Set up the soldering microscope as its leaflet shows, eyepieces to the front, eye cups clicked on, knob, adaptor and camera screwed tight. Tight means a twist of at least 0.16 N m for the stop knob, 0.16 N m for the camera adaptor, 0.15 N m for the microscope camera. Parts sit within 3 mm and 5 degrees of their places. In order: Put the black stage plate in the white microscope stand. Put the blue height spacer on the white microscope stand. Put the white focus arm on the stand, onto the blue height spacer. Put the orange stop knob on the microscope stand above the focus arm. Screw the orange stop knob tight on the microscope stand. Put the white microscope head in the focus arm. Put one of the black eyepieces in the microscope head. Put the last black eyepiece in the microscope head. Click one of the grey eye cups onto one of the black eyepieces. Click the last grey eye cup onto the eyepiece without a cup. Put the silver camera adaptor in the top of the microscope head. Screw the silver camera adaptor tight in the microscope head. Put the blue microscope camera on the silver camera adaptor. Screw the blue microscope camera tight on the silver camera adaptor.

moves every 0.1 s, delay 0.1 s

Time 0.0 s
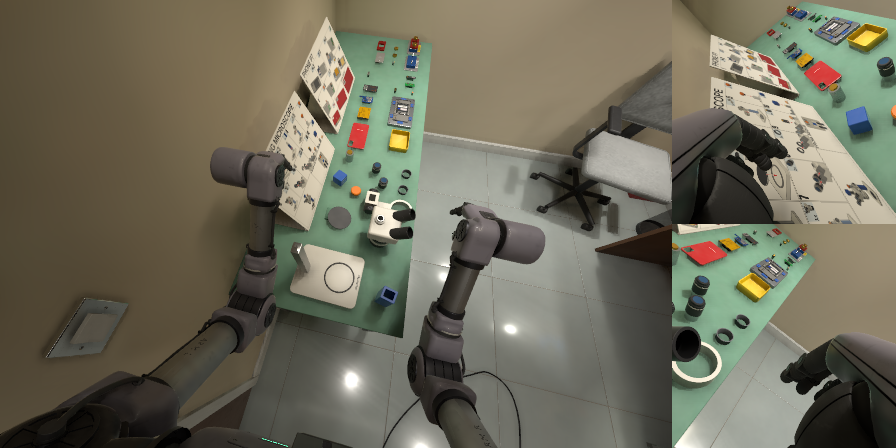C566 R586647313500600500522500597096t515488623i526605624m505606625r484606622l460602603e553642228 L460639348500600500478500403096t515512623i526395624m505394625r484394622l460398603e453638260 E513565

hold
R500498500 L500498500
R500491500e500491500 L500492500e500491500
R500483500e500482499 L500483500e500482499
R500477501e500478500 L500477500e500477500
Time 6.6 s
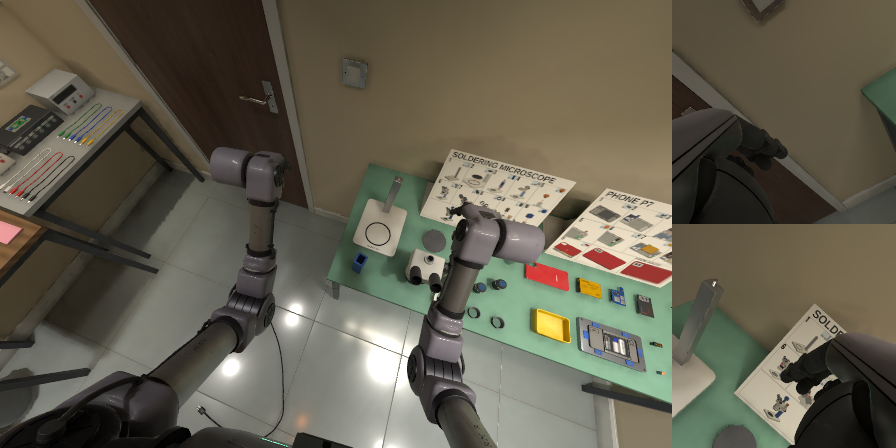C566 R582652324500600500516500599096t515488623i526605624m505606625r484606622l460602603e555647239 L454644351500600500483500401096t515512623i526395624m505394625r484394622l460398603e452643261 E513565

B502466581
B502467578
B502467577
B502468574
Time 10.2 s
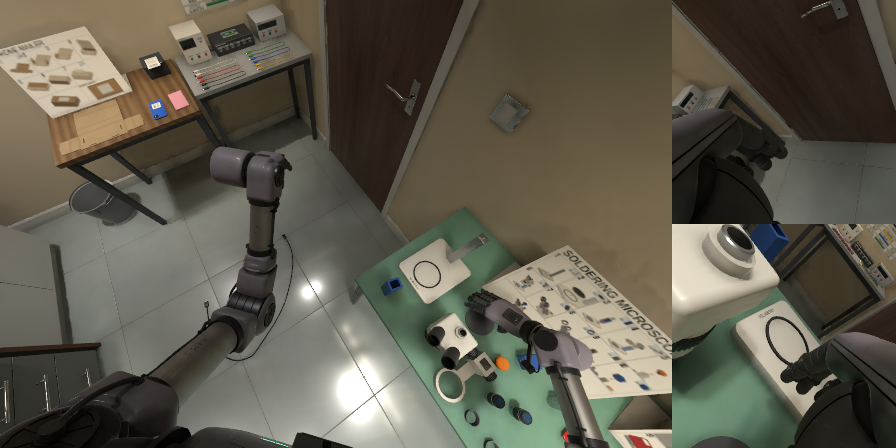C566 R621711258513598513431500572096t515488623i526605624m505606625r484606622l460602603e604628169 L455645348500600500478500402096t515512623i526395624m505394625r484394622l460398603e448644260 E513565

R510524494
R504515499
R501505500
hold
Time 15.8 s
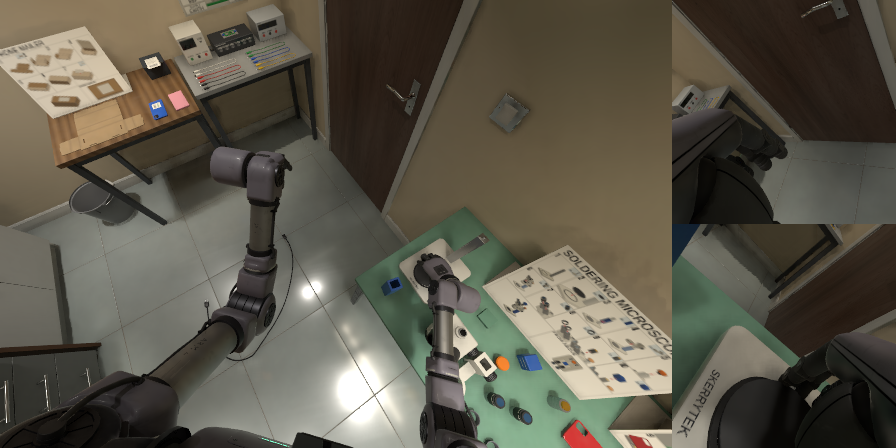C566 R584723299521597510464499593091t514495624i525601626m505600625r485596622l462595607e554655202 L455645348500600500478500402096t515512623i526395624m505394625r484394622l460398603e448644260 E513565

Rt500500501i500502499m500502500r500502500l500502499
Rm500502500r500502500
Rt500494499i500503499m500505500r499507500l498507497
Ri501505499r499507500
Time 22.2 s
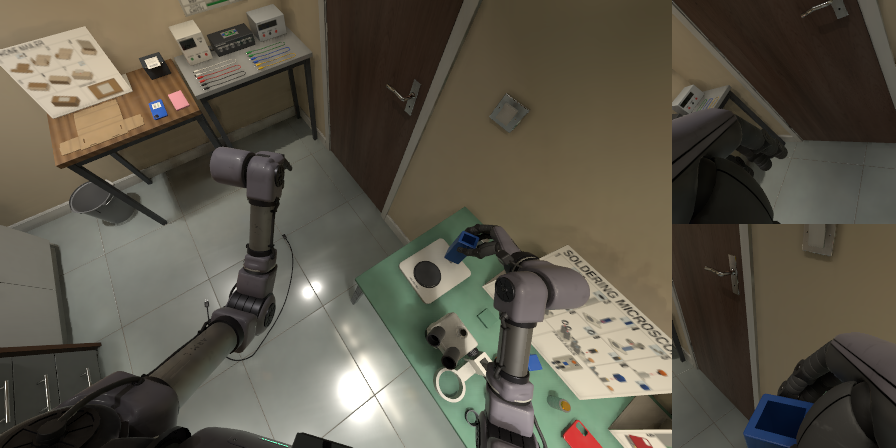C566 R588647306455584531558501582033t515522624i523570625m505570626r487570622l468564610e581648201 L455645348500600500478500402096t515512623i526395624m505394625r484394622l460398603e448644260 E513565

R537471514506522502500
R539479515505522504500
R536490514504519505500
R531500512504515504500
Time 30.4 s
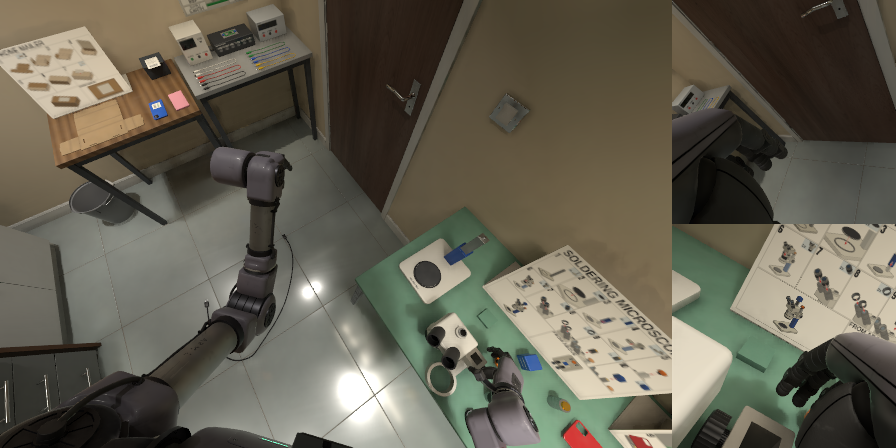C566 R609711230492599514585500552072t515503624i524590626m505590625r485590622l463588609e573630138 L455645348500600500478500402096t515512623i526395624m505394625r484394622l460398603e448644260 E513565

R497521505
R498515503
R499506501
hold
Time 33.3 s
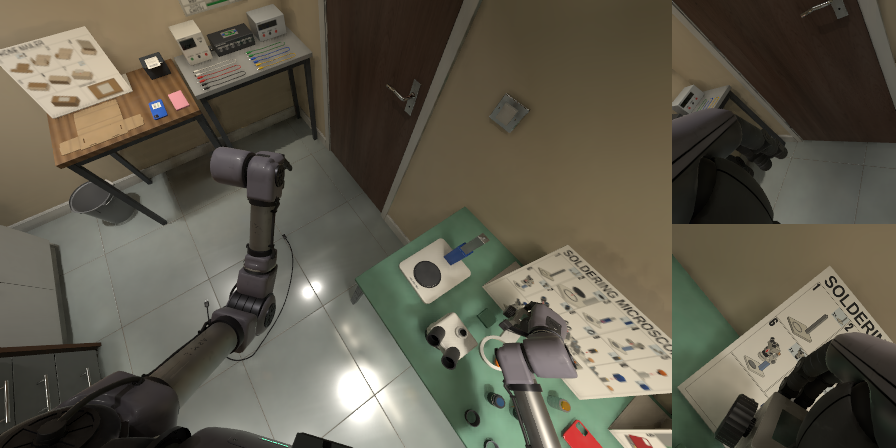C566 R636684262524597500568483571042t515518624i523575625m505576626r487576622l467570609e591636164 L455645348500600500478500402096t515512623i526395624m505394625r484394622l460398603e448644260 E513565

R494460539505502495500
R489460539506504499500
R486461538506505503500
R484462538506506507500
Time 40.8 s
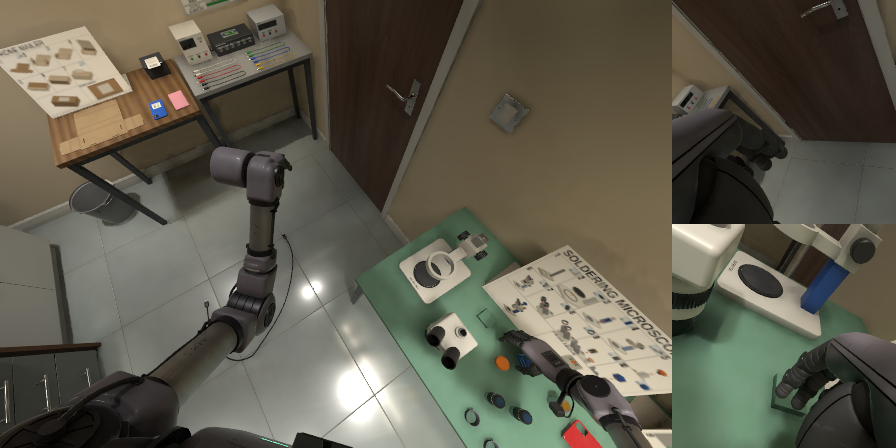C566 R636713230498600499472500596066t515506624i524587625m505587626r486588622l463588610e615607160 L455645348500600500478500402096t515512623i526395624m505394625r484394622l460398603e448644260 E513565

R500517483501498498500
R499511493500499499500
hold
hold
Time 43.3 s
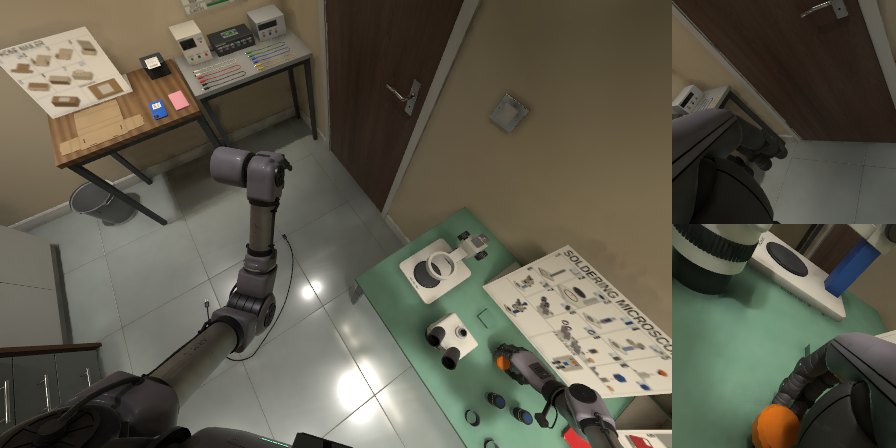C566 R636722226500600500470500595035t515523624i523573625m505573625r487568622l467569609e610615160 L455645348500600500478500402096t515512623i526395624m505394625r484394622l460398603e448644260 E513565

R494469529500492505500
R492468539500490506500
R492468542500489505500
R493467543499488504500
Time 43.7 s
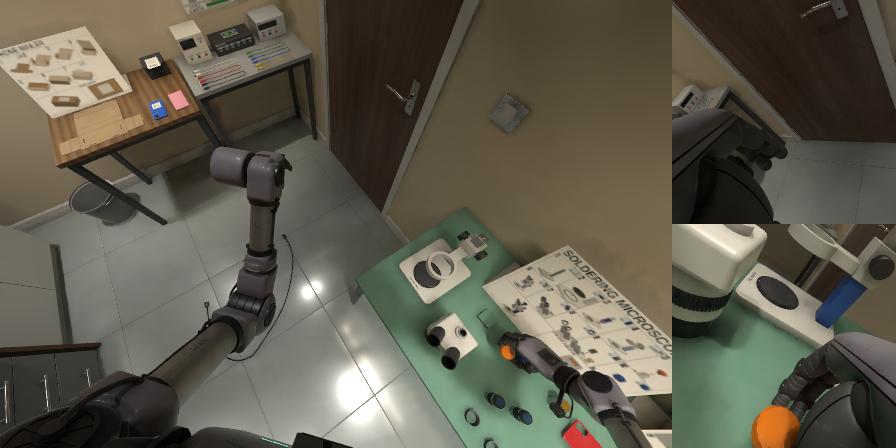C566 R633709239493600499459498591035t515523624i523572625m505572625r488566622l468567609e615612166 L455645348500600500478500402096t515512623i526395624m505394625r484394622l460398603e448644260 E513565

R493467543499488503500
R491467543500488502500
R490467542501488501500
R489466543501489499500
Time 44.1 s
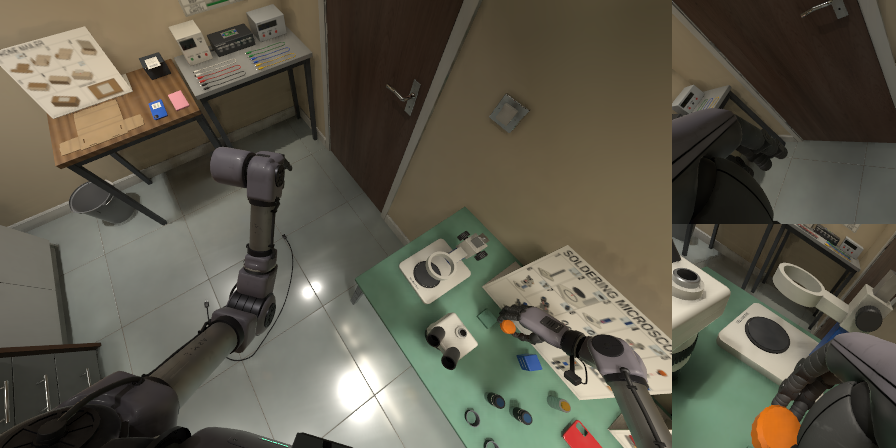C566 R629694258490599497443497582035t515523624i523572625m505572625r488566622l468567609e615617177 L455645348500600500478500402096t515512623i526395624m505394625r484394622l460398603e448644260 E513565

R488466541501489498500
R487465540501489499500
R488465540501490499500
R488464540501490498500
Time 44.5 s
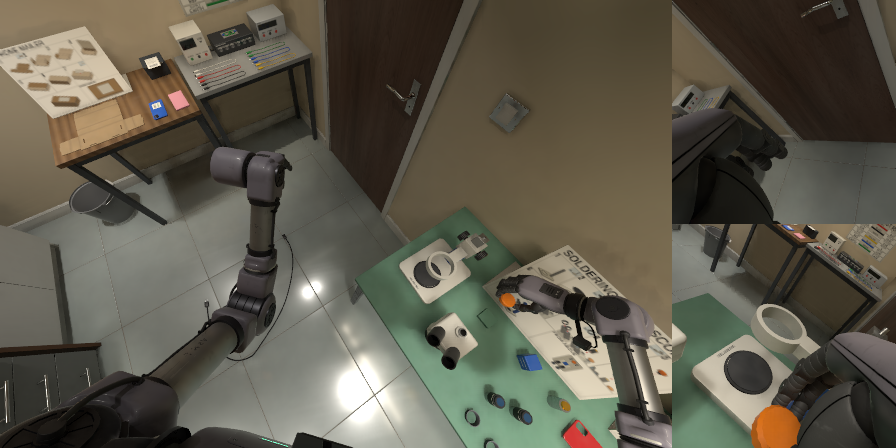C566 R624679275492600497430497571035t515523624i523572625m505572625r488566622l468567609e612623191 L455645348500600500478500402096t515512623i526395624m505394625r484394622l460398603e448644260 E513565

R488464540502490497500
R488466542502491497500
R488469544502491497500
R487472546501492498500
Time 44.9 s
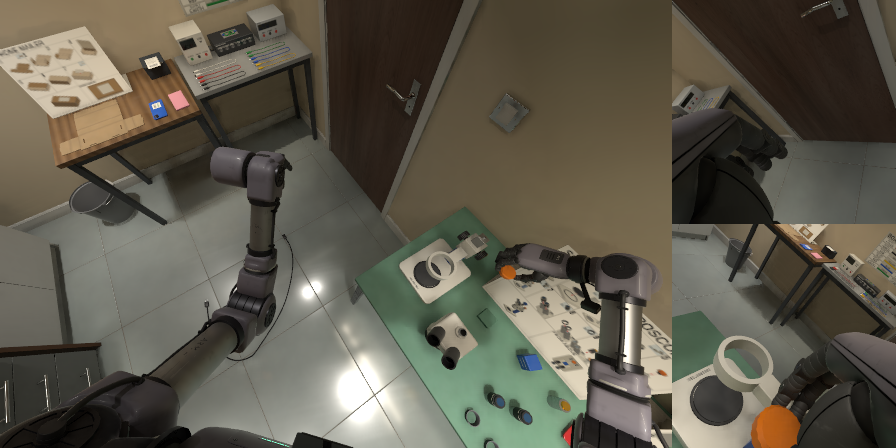C566 R619664293497600499420498560035t515523624i523572625m505572625r488566622l468567609e606627213 L455645348500600500478500402096t515512623i526395624m505394625r484394622l460398603e448644260 E513565

R486478543501493498500
R485485537501493498500
R486492530500494499500
R490505520500496499500
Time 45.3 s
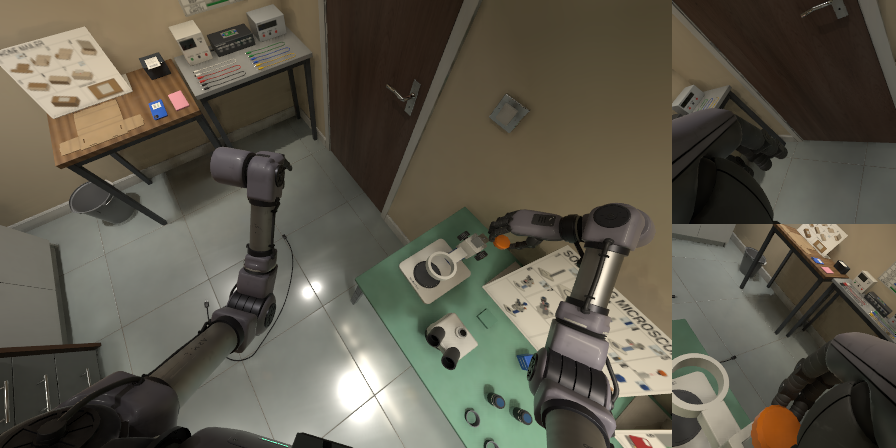C566 R613656311499600500414499551035t515523624i523572625m505572625r488566622l468567609e596625235 L455645348500600500478500402096t515512623i526395624m505394625r484394622l460398603e448644260 E513565

R495514510500498499500t503518496m500494499
R497512503
hold
hold
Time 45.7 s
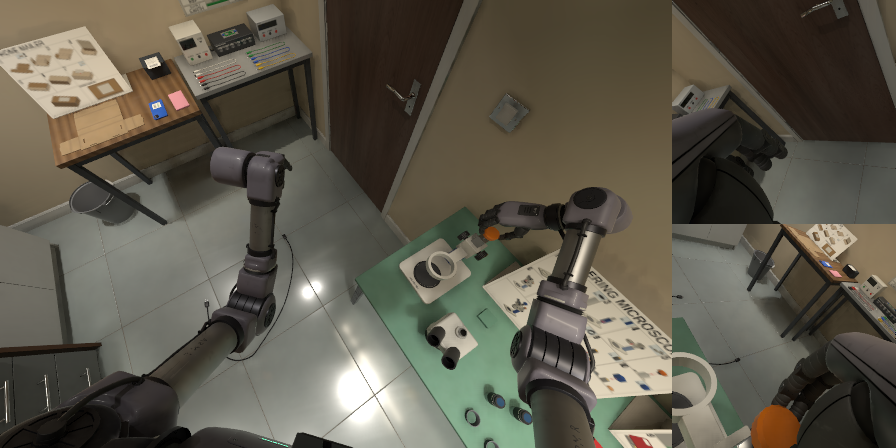C566 R610660315500600500413500549035t515523624i523573626m505572625r488566622l468567609e593625239 L455645348500600500478500402096t515512623i526395624m505394625r484394622l460398603e448644260 E513565

R501500500
hold
hold
R501502500
R501504500501500500500
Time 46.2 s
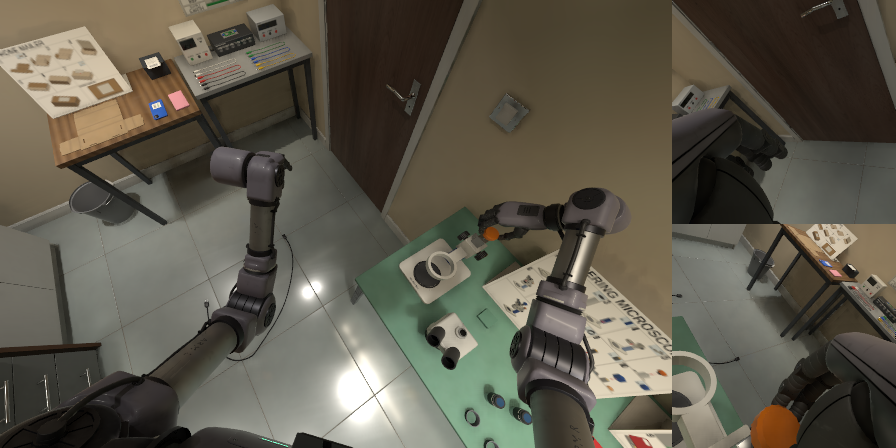C566 R611660315500600500413500549035t515523624i523573626m505572625r488566622l468567609e593625238 L455645348500600500478500402096t515512623i526395624m505394625r484394622l460398603e448644260 E513565

R501505500
R501505500
R500506500
R500506500
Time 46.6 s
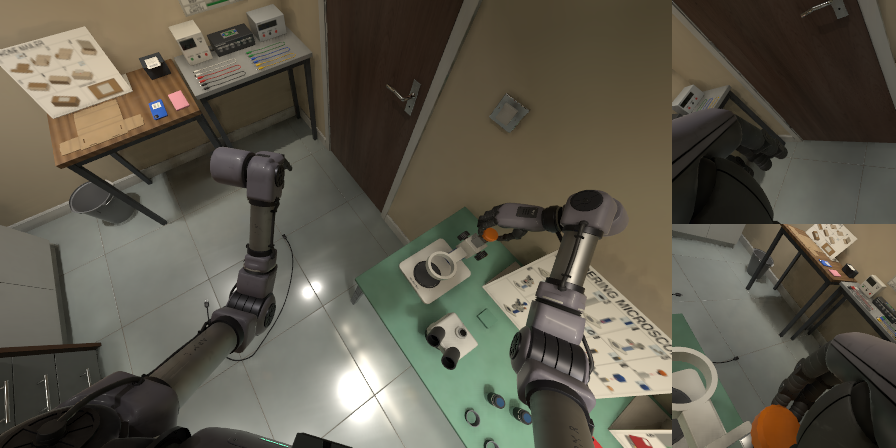C566 R611662315500600501413499549035t516523624i523573626m505572625r488566622l468567609e593625238 L455645348500600500478500402096t515512623i526395624m505394625r484394622l460398603e448644260 E513565

hold
hold
R500501500500511500500t502516496i499489497
R500501500500524500500t501514497i499490498
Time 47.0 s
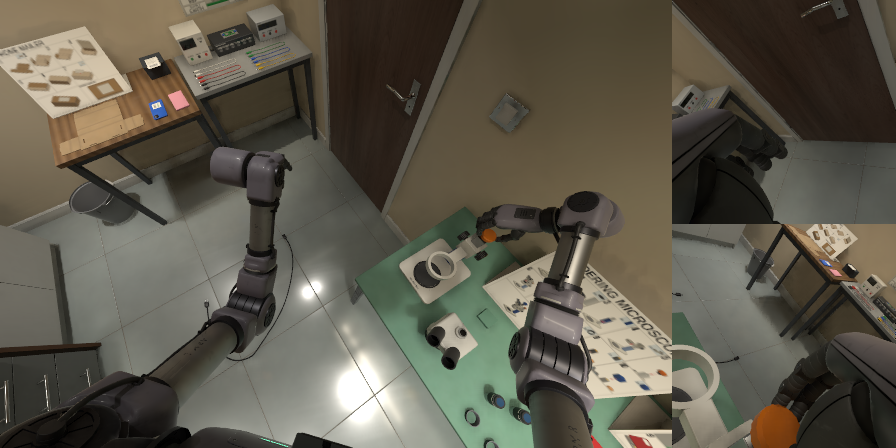C566 R611663315500600500414499551035t516522624i523573626m505572625r488566622l468567609e593627236 L455645348500600500478500402096t515512623i526395624m505394625r484394622l460398603e448644260 E513565

R500501499500538500500t501513497i499491498m500495499
R500501499500549500500
R500501499500553500500
R500501500501554500500
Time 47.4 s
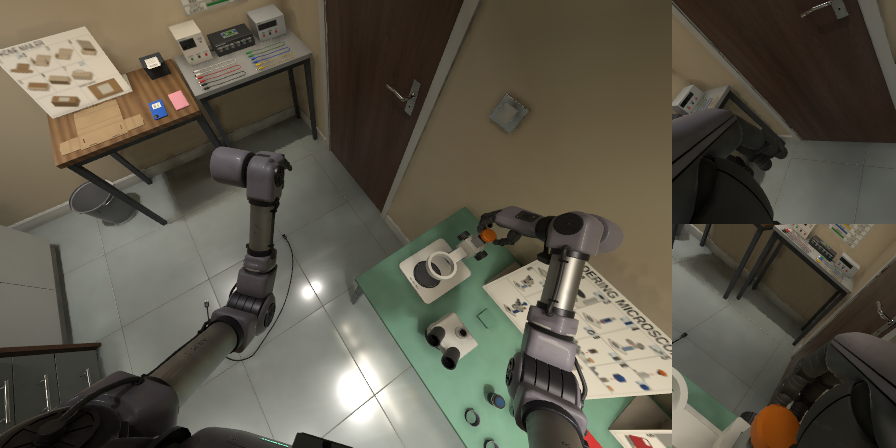C566 R611663315500600500458500591035t516522624i523573625m505572625r488566622l468567609e590637222 L455645348500600500478500402096t515512623i526395624m505394625r484394622l460398603e448644260 E513565

R499501500501555500500
R499501500500556500500
R499501500500555499500t500515497i499490498
R499501500500555499500
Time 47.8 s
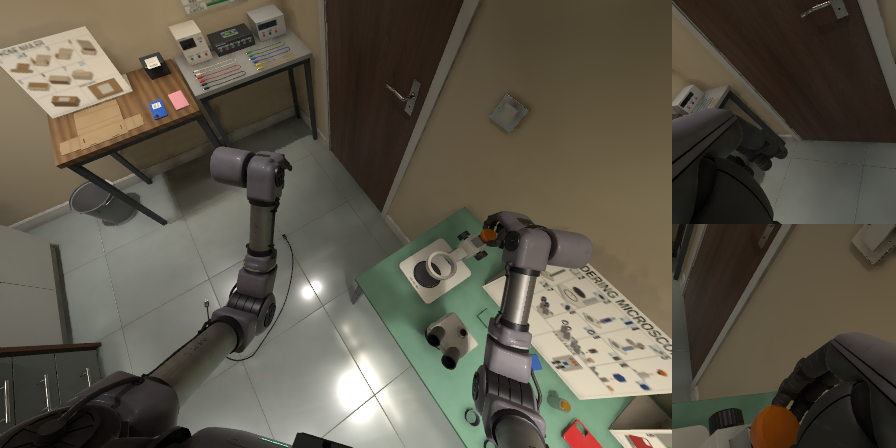C566 R611663315499600501538500593035t516522624i523572625m505572625r488566622l468567609e572646223 L455645348500600500478500402096t515512623i526395624m505394625r484394622l460398603e448644260 E513565

R499501501500555499500
R500501501499555499500
R500501501499555499500
R500501501499555499500t503515497i499492498
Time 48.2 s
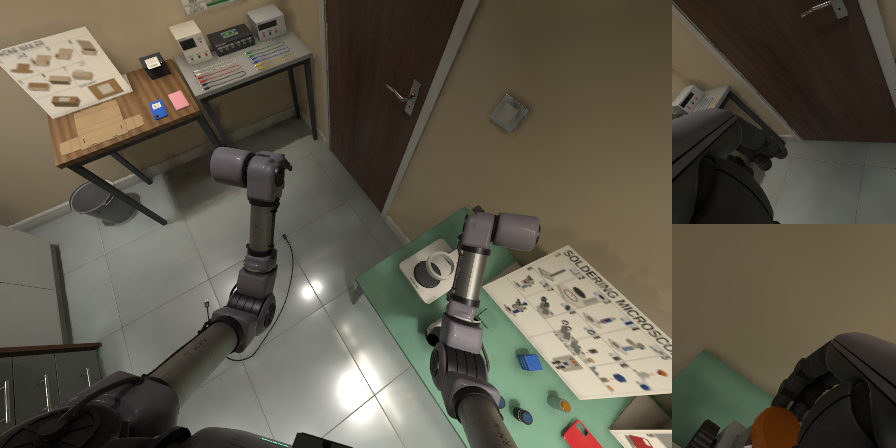C566 R611663315500600501594500535035t514521624i523572625m505572625r488566622l468567609e557643237 L455645348500600500478500402096t515512623i526395624m505394625r484394622l460398603e448644260 E513565

R499501501499555500500
R500501501499553500500t504514498m500496499
R500500501499546499500
R499500500500536499500
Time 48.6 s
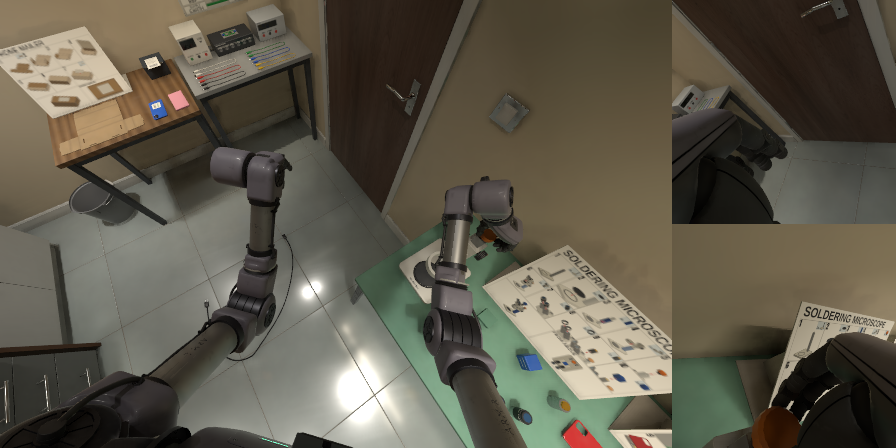C566 R611663315500600500591500458035t514521624i523572625m505572625r488566622l468567609e557630253 L455645348500600500478500402096t515512623i526395624m505394625r484394622l460398603e448644260 E513565

R500500500500520500500
hold
hold
Rt503512498i499492499
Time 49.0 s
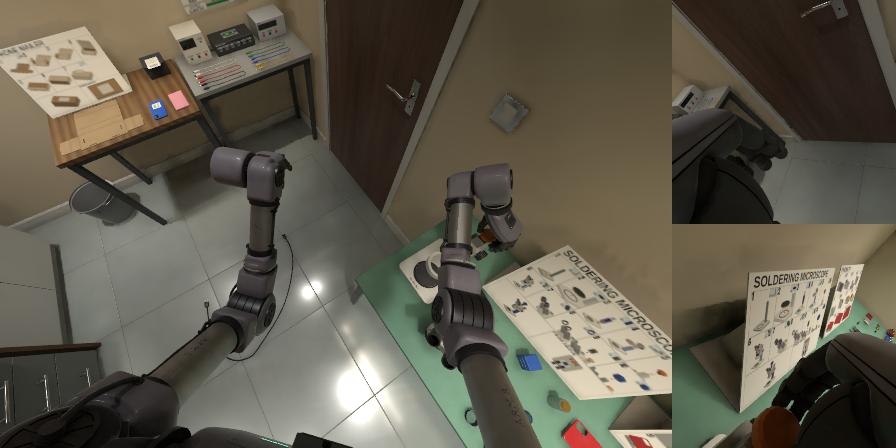C566 R610663315500600499578499437035t515522624i523572625m505572626r488566622l468567609e559626257 L455645348500600500478500402096t515512623i526395624m505394625r484394622l460398603e448644260 E513565

Rt503509498i500494499m500497499
Rt501503500i500498500m500499500
R501500500501498500500t500499500i500500499m500501500
R501500500501496500500i500501500r500501500l500501500
R500500500500491500500i500501500m500501500r500502500l500502500
R500501500500474500500t500499500i500501500m500501500
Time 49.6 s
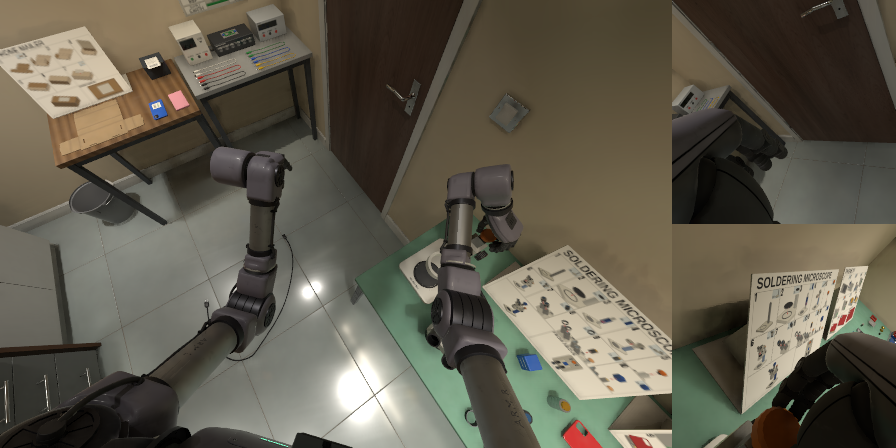C566 R611663315500600500580500441039t514519625i523573625m505573626r487567622l468568609e558628255 L455645348500600500478500402096t515512623i526395624m505394625r484394622l460398603e448644260 E513565

R500501500500457500500t500498500i500503500m500503500r500504500l499504500
R499501499500449500500t500496500i500504500m500504500r500504500l499504500
R500500499500448500500t500496500i500502500r500504500l499504500
R501500499500447500500t500498500r499506500l499505500
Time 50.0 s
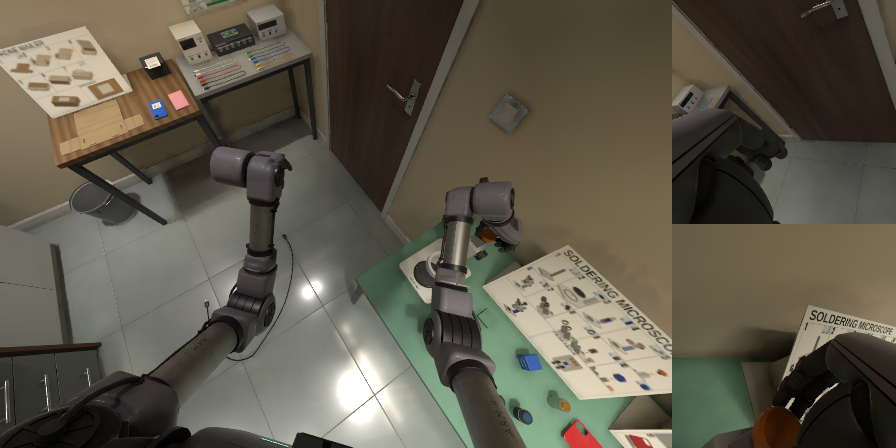C566 R611663315499600500600501500045t515517625i523577625m505577626r487571622l467572609e557641241 L455645348500600500478500402096t515512623i526395624m505394625r484394622l460398603e448644260 E513565

R501500499500448500500r499506500l499505500
R500499500501448500500
R500499500501446500500
R500500500501447500500i500501501m500499500
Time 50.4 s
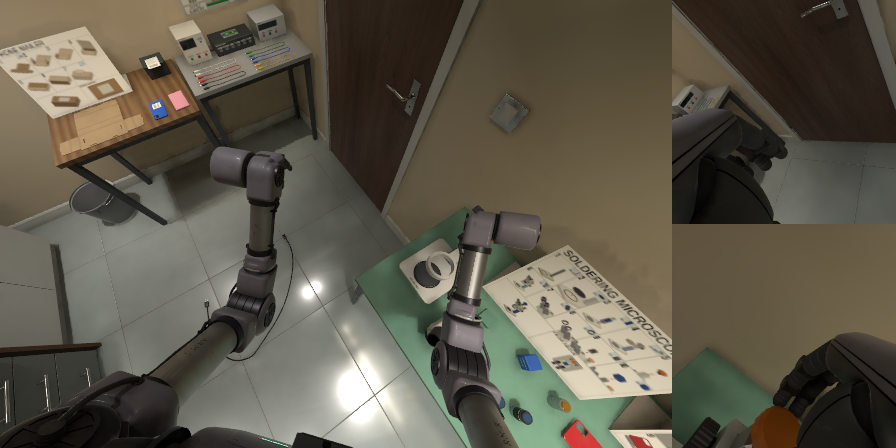C566 R611663315500600499571500571047t514516625i523577625m505578626r487577622l466577609e567646227 L455645348500600500478500402096t515512623i526395624m505394625r484394622l460398603e448644260 E513565

R501500500501447501500
R501499500500447501500
R501499500500448501500
R500499500500447502500
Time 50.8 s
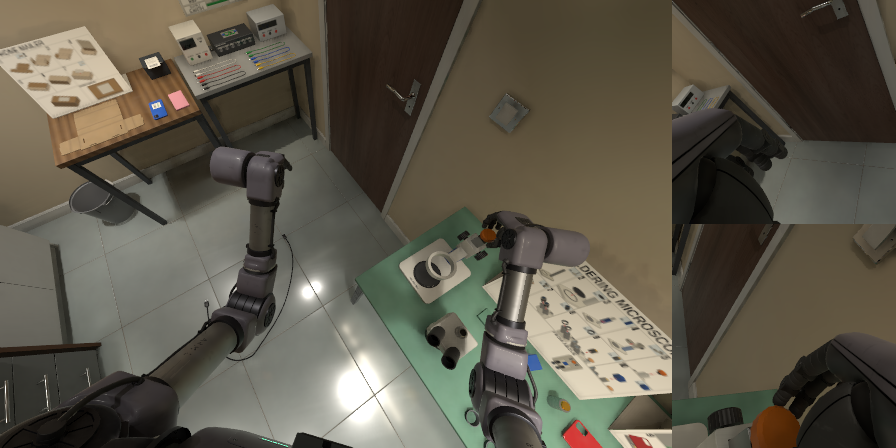C566 R611663315502600499498501600047t514516625i523578626m505577626r486578622l466577609e585640221 L455645348500600500478500402096t515512623i526395624m505394625r484394622l460398603e448644260 E513565

R501499500500448502500
R501499500500447501500
R501499500500451501500
R499499500500469502500
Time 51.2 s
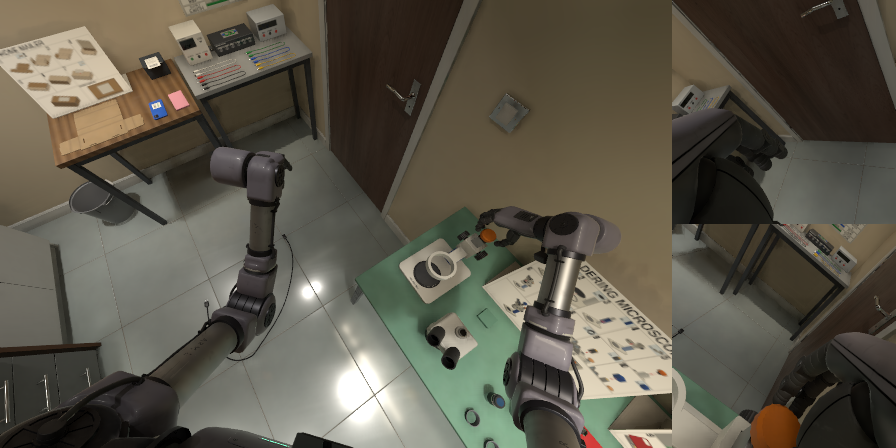C566 R611664315501600500429501570047t514516625i523578626m505577626r486578622l466577609e593629233 L455645348500600500478500402096t515512623i526395624m505394625r484394622l460398603e448644260 E513565

R499498500500489501500
hold
hold
Rt501502500i500496500m500497500r500498500l500498500
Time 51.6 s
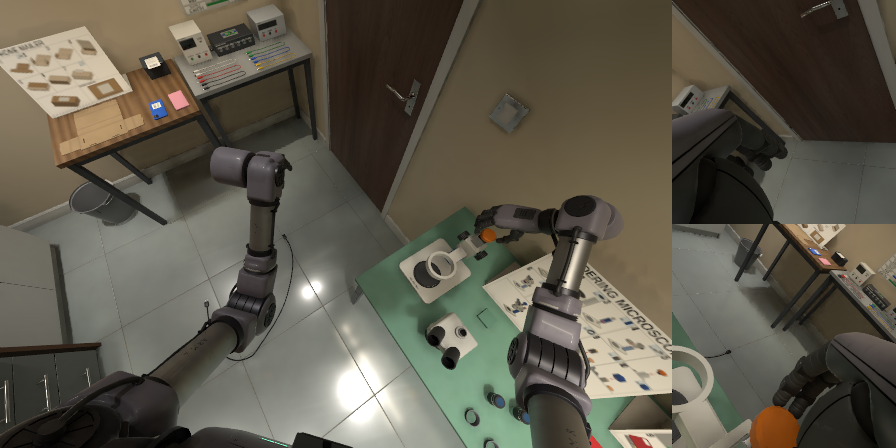C566 R611663315500600501417500556047t514516625i523578626m505577626r486578622l466577609e593627236 L455645348500600500478500402096t515512623i526395624m505394625r484394622l460398603e448644260 E513565

Rt501506500i499493500m500494500r500495500l501495500
hold
Rt500505500r500495500l501496500
Rt500504499i500495499m500499499r500495500l501496500
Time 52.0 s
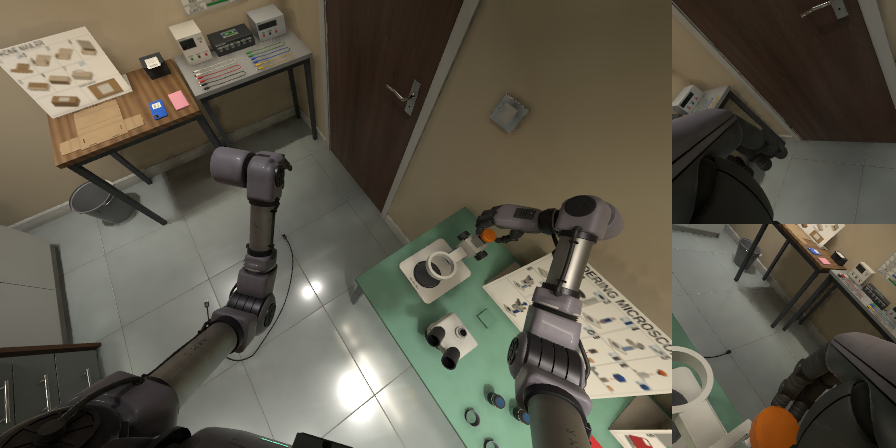C566 R611663315500600500417500556038t515519625i523573626m505572626r487573622l466573609e593627236 L455645348500600500478500402096t515512623i526395624m505394625r484394622l460398603e448644260 E513565

Rt501513497i499491497m500497498r501493500l501494500
R500501500500502500500t501520495i499487497m500495498
R501501500500511500500t501518496i499489497
R501501499500522500500t502519495i499488497m500495499
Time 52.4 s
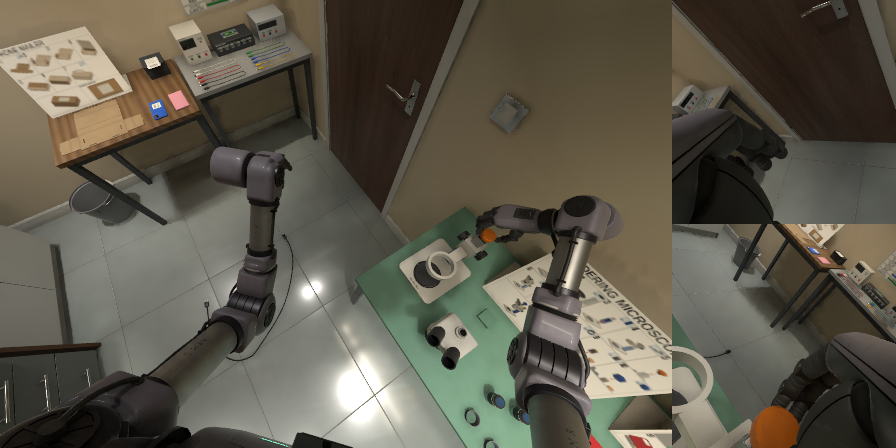C566 R611663315500600500419500558035t515521624i523572625m505571625r488566622l468567609e593628234 L455645348500600500478500402096t515512623i526395624m505394625r484394622l460398603e448644260 E513565

R500502499500537500500t502518496
R500502500500548500500t502517496
R500501500500552500500
R500501500500553500500
